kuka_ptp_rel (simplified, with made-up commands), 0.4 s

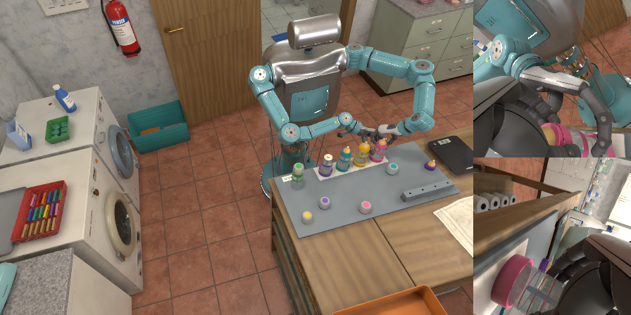R joints 61 -7 -92 89 -4 -51 -5, 439 235 934, 87 14 -47, -17 99 -1, 48, tips 16 13 125, 20 77 126, 4 76 126. L joints 98 45 -99 82 128 -91 -104, 442 236 990, 0 0 -100, 75 66 0, 34, tips 24 -22 124, 20 -69 125, 4 -73 126. Torso joints 321. Base. Camera 1209 -559 2063, -64 9 -76, 24 97 -9

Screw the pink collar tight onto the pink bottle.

R: GRIP(61.3)
R: SET_thumb({thumb_x -0.5, thumb_y -10.0, thumb_z -0.7})
R: SET_index({index_x 0.9, index_y 9.9, index_z 0.1})
R: SET_middle({middle_x -0.2, middle_y 9.1, middle_z 0.1})
L: PTP_REL {A1 0.05, A2 0.09, A3 0.02, A4 0.08, A5 0.01, A6 -0.04, A7 0.02}
L: GRIP(51.6)
L: SET_thumb({thumb_x -3.6, thumb_y 12.9, thumb_z 0.2})
L: SET_index({index_x -0.4, index_y -12.9, index_z 0.2})
L: SET_middle({middle_x 0.0, middle_y -10.2, middle_z -0.6})
